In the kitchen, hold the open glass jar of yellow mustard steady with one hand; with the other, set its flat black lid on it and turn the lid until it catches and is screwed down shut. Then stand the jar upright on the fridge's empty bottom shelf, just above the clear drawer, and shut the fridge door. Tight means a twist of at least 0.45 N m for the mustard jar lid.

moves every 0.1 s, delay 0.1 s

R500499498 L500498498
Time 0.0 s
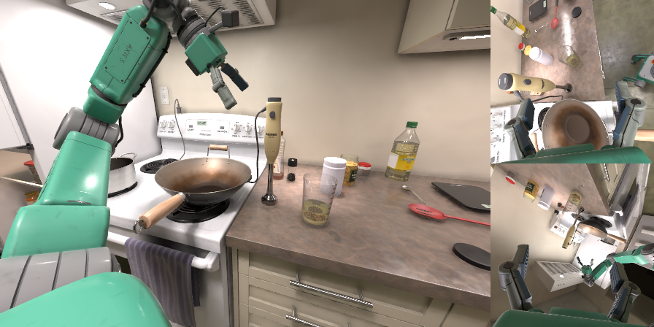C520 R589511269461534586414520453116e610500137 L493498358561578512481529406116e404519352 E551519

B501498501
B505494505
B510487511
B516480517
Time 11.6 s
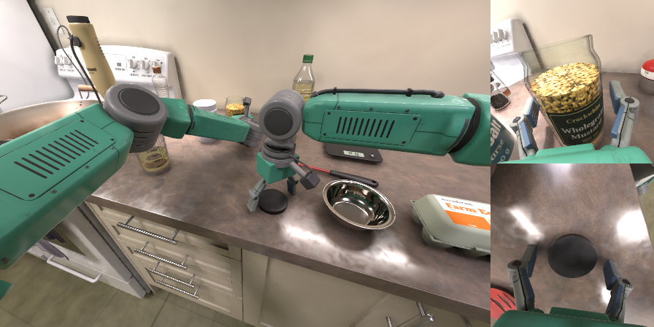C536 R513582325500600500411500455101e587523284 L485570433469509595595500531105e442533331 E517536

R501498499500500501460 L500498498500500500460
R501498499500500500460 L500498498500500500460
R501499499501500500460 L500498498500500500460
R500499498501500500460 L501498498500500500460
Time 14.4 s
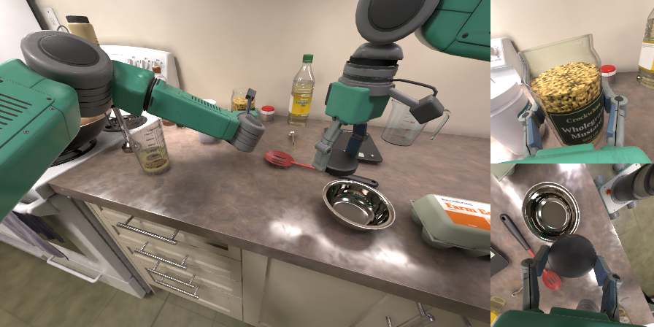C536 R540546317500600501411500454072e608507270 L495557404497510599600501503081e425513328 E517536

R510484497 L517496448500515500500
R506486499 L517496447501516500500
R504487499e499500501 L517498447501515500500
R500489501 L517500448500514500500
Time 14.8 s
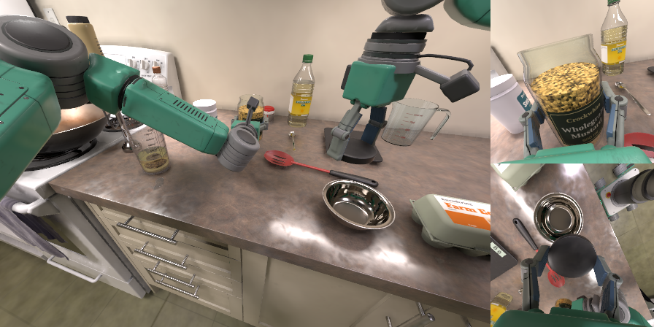C536 R544539317500600500411500454072e610504267 L502556383519509598598500481081e418509327 E517536

R495492504 L517503448500513500500
R488495507 L517505448500513500500
R480497510 L516507448501512500500
R475499513 L516509449501511500500
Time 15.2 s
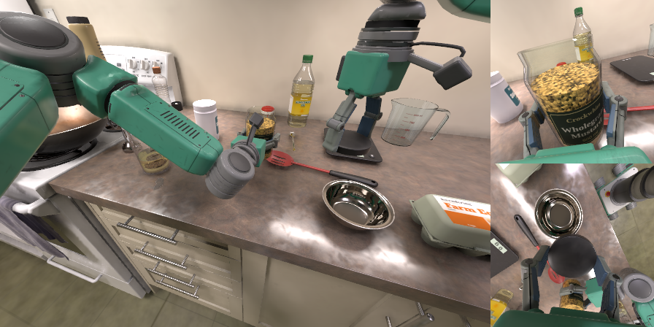C536 R541537320500600500411500454072e607503269 L508559362537510593593501463081e418508326 E517536

R472500514e471502515 L515510451500510500500
R472501515e470504515 L514510457500509499500
R472502514e470504514 L512511463500507499500
R473503514e471503513 L510512472500504500500
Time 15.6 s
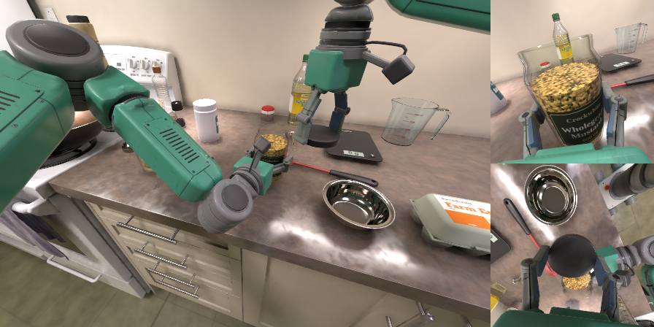C536 R529537326500600500411500454072e596502274 L513563344549509587587500451081e424510327 E517536

R474506512e473504511 L507512479
R477509510e476506510 L505510486500501500500
R480512507e480509509 L503508489
R484512505 L502503494
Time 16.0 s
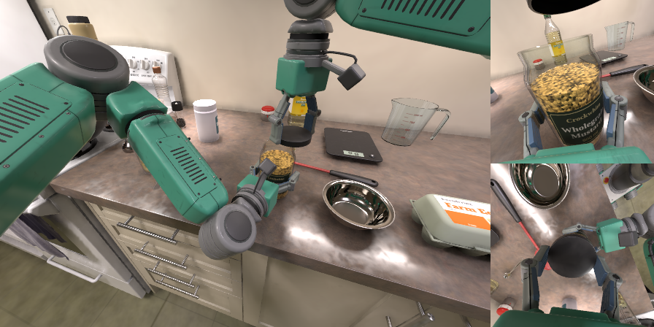C536 R518542332500600500411500454072e583504280 L516570336551509586586500449081e432515329 E517536

R489512503 L501501496
R495508501
R498505499
hold
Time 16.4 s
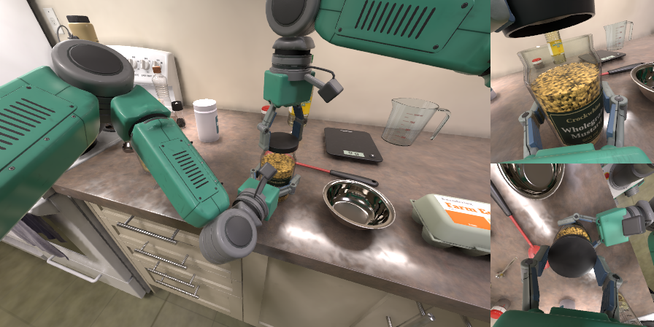C536 R515546333500600500411500454072e580506281 L516570336551509585586500449081e433516329 E517536

hold
hold
hold
hold
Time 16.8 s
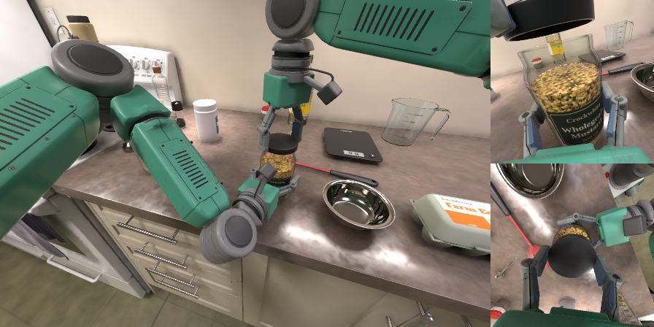C536 R515546333500600500411500454072e580506281 L516570336551509585586500449081e433516329 E517536

hold
hold
hold
R501500498
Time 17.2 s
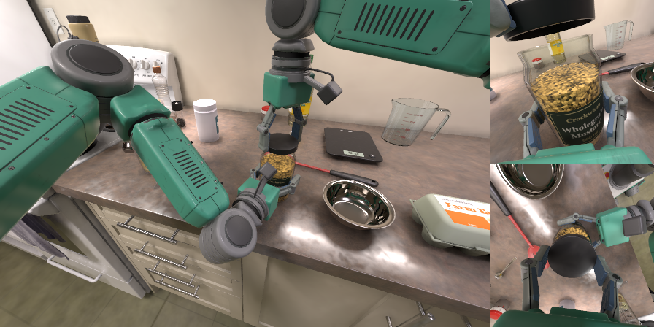C536 R515546333500600500411500454072e580506281 L516570336551509585586500449081e433516329 E517536

R501503498
R501505498
R501504498
R501503498
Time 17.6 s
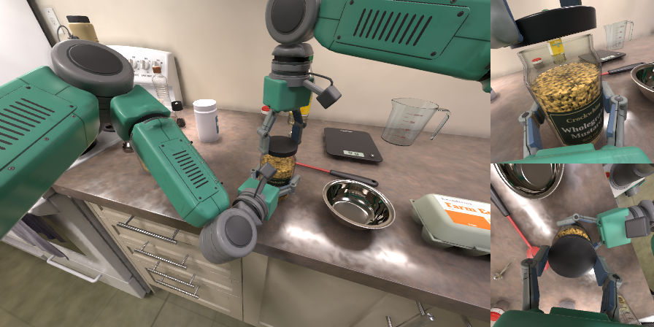C536 R515548333500600500411500454072e581507281 L516570336551509585586500449081e433516329 E517536

R501503498
R500503498
R500503498
hold
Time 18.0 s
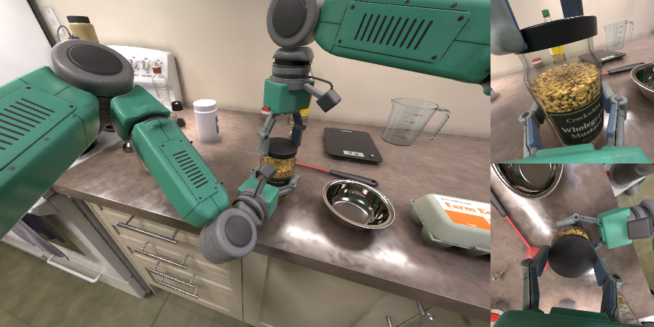C536 R515549333499600501411500454072e582507281 L516570336551509585586500449081e433516329 E517536

hold
R501504499499500499500
hold
R500503498
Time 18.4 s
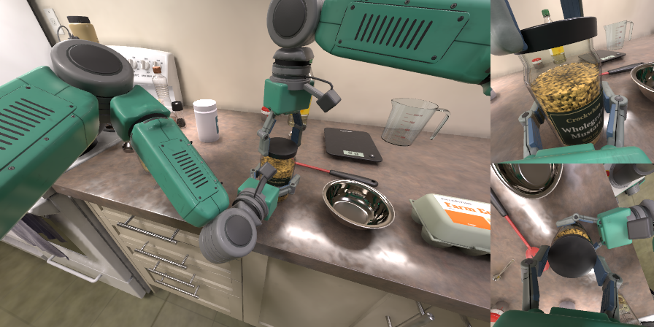C536 R515549333499600500411500454072e582507282 L516570336551509585586500449081e433516329 E517536

R500502498
hold
R500502499
hold
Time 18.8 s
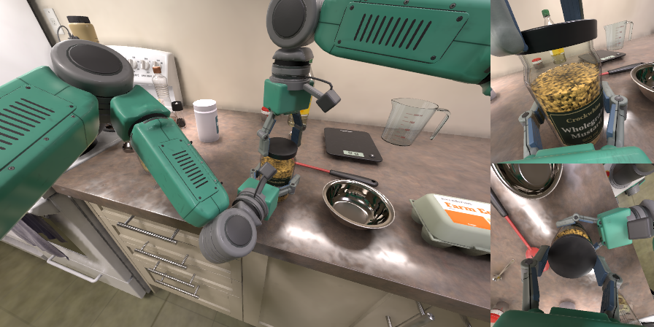C536 R515549333500600500411500455072e581507281 L516570336551509585586500449081e433516329 E517536

hold
hold
hold
hold
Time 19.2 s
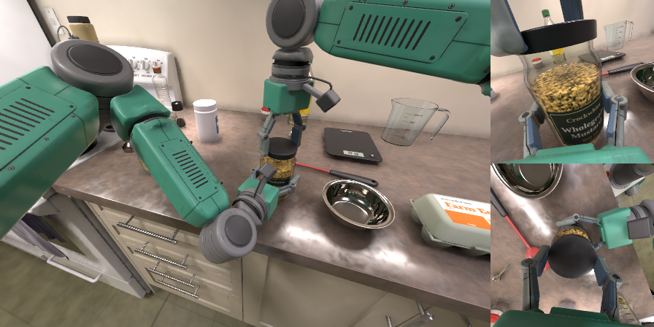C536 R515549334500600500411500454072e581507282 L516570336551509585586500449081e433516329 E517536

R501502500
R501502499
R502502498
hold
